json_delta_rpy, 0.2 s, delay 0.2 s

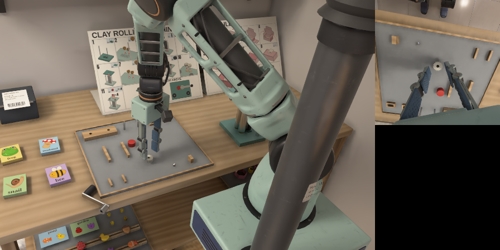R 442 112 52, 0 -1 -100, -41 91 0, 40. Base. Camera -280 430 698, 70 -43 -57, -47 -88 9

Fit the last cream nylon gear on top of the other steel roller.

{"arm": {"position": {"x": -0.6, "y": 0.1, "z": -0.6}}}
